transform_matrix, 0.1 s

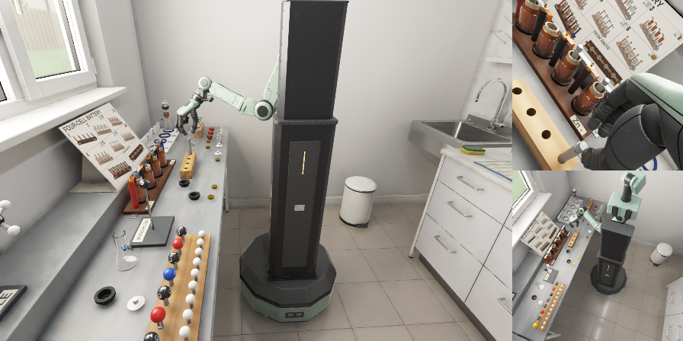R 187 548 183, 1 0 -100, -42 91 -1, 27, tips 20 33 149, 30 79 150, 8 79 150, -13 48 79. Base. Camera -1231 273 627, 90 -6 -44, -6 -100 1
matrix: -0.908 -0.418 0.007 0.187 -0.418 0.908 -0.003 0.548 -0.005 -0.006 -1.000 0.183; gripper: 0.027; thumb: 0.020 0.033 0.149; index: 0.030 0.079 0.150; middle: 0.008 0.079 0.150; ring: -0.013 0.048 0.079
base: 0.000 0.000 0.000

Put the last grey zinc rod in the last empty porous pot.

matrix: -0.775 -0.632 0.002 0.189 -0.632 0.775 -0.008 0.548 0.003 -0.008 -1.000 0.184
base: 0.000 0.000 -0.001
